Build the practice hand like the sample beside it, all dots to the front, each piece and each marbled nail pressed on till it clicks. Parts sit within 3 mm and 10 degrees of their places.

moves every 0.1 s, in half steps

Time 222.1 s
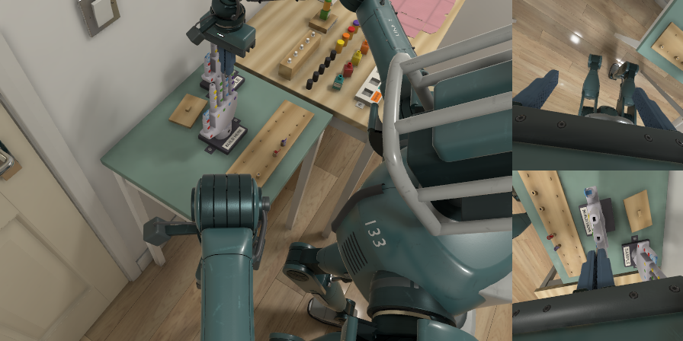C557 R491662421499600500415499553003e560621446 L495645298499600501524500597110e502603224

R500520500
hold
R500514500
R500506500
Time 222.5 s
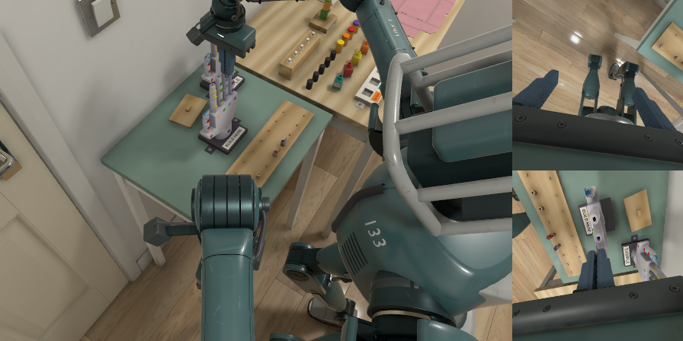C557 R491662421499600501415499553003e560621446 L495645298499600501524500597110e502603224

R500498500
R500494500
R500492500
hold
hold
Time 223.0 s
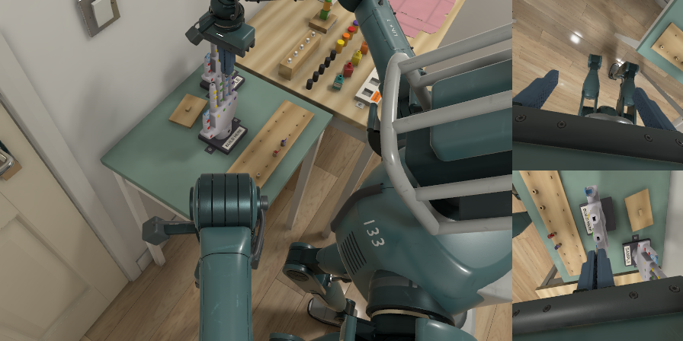C557 R491662422500600500415500553003e560621446 L495645298499600500524500597110e502603224

R498492499500500500512
hold
R501498498500500500500
R502502501
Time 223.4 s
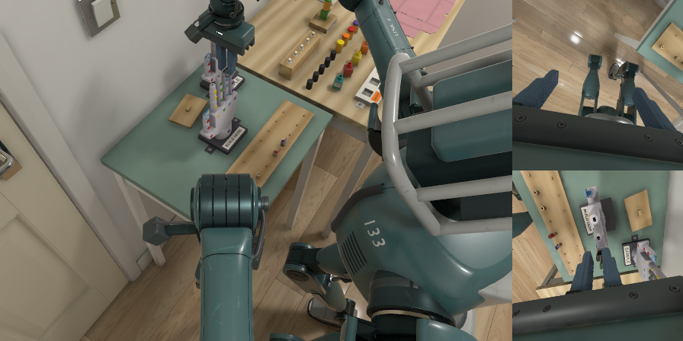C557 R491661421500600500415500553015e560621446 L495645298499600501524500597110e502603224

R502494501
R500478500
R501460498
R504446498
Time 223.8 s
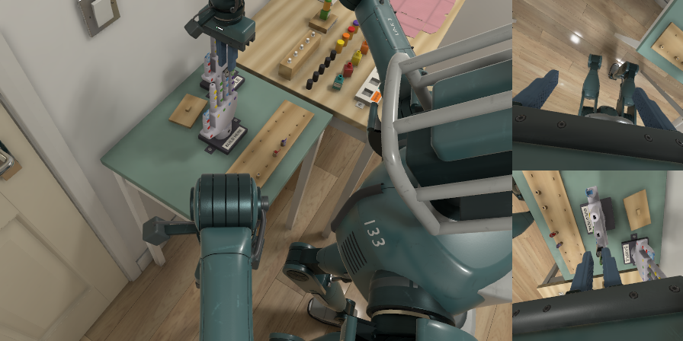C557 R491657421500600500415500553015e559619445 L495645298499600500524500597110e502603224

R517456491500498500500
R531486483e521490503
R545522476500496500500
R555556470500494500500
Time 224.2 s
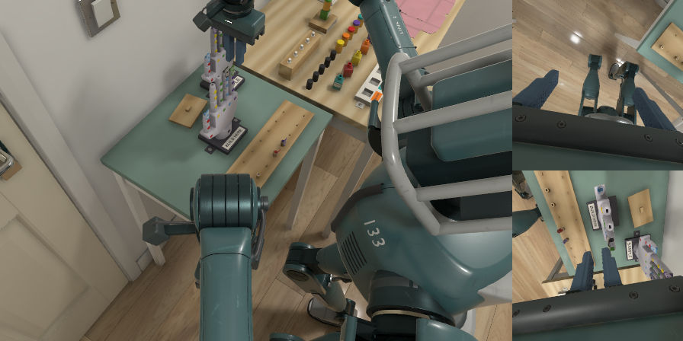C557 R497653418500600500414500551015e563618446 L495645298499600501524500597110e502603224

R559578468500492500500
R559588468498492499500
R556590468498492499500
R555592470500492500500
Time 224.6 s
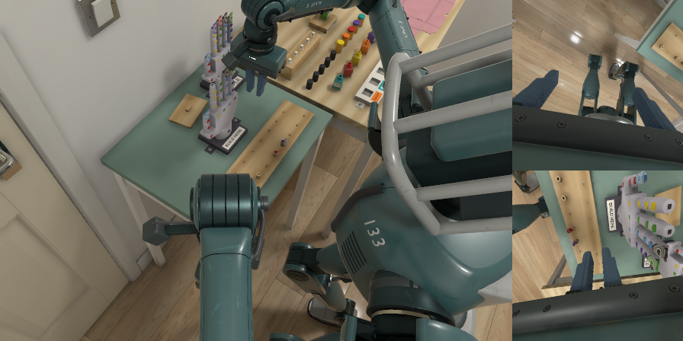C557 R509670412500600500411500546015e572626450 L495645298499600501524500597110e502603224

R552594471500492500500
R552594471500492500500
R550594471498494499500e526528506
R545594476498496499500e520526505
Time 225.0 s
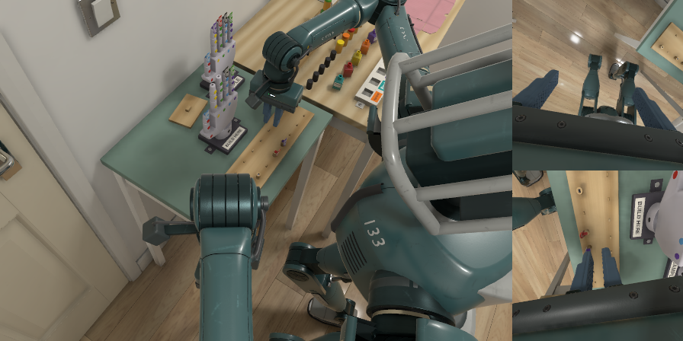C557 R520690405500600500409500542015e578634452 L495645298499600501524500597110e502603224

R535584481500496500500e511524504
R521566489e503516502
R510542494
R503518499
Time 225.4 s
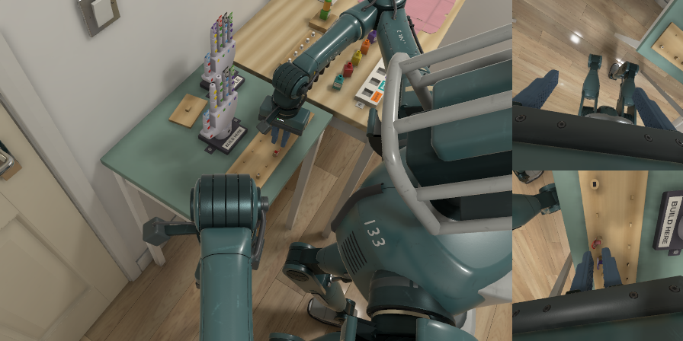C557 R525704403500600500408500540015e579638453 L495645298499600500524500597110e502603224

hold
hold
hold
R501514494500512500500
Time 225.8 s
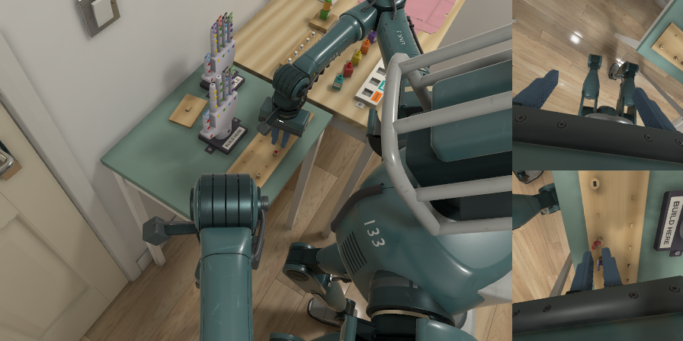C557 R525705403500600500409500541015e579638453 L495645298499600501524500597110e502603224

R503528490500524500500
R504536493500520500500
R502532497
R501522498
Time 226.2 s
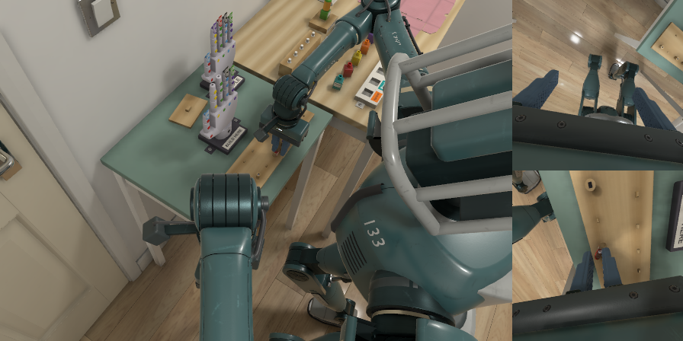C557 R525711401500600500414500551015e577639453 L495645298499600500524500597110e502603224

R500514500500500500495
R499508502
R496506502
hold
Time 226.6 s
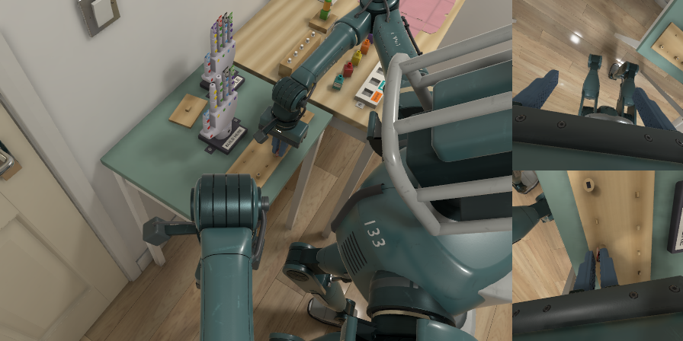C557 R525712402500600500414500551009e577639452 L495645298499600501524500597110e502603224

R499506502500500500491
hold
hold
R500506500
R500504500
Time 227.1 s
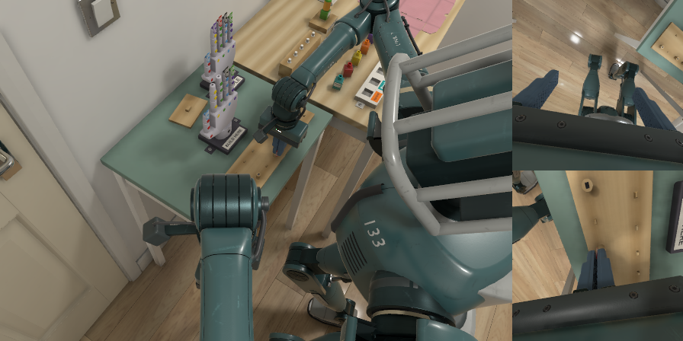C557 R525712402500600501414499551003e577639452 L495645298499600501524500597110e502603224

R500490500
R500470500
R500440500
R496418502
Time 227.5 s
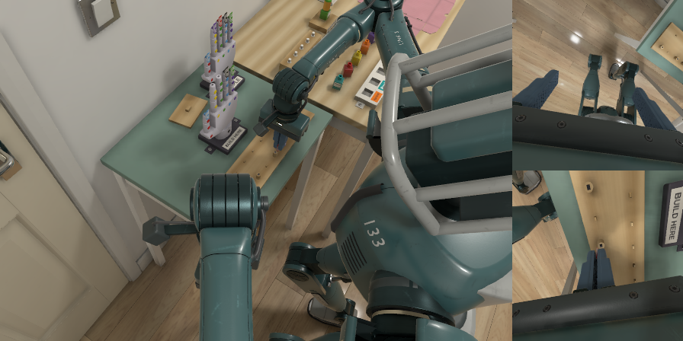C557 R525704402500600500414499551003e578638453 L495645298499600501524500597110e502603224

R481406508
R464400513e486464496
R449400519e472458492
R440402522e467454489
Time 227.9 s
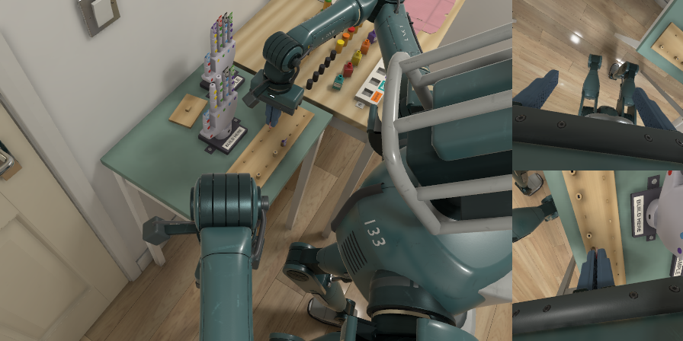C557 R517684405500600500414500551003e576632452 L495645298499600500524500597110e502603224

R436404525500502500500
R433406525
R432408527500502500500
R430410528500502500500
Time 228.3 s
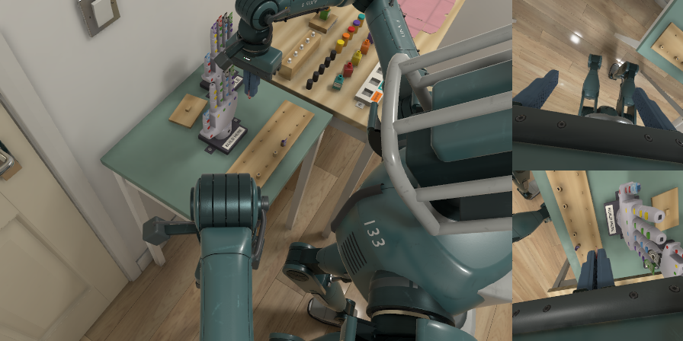C557 R503664410500600500414500552003e568623449 L495645298499600500524500597110e502603225

R430414528
R431420526
R441442525502502501500
R454470519e468476479
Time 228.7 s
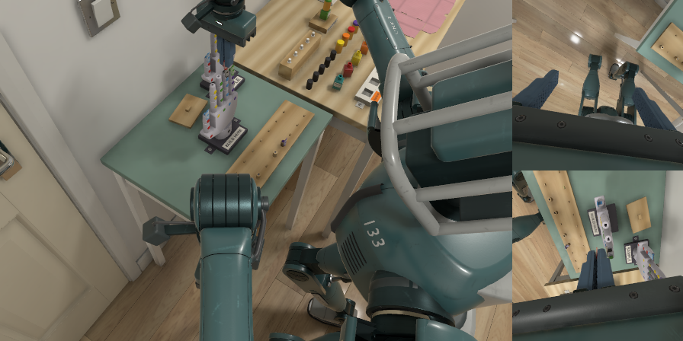C557 R490649415500600500415500553003e557616443 L495645298499600500524500597110e502603225

R474506512
R490528506
R499528502
hold
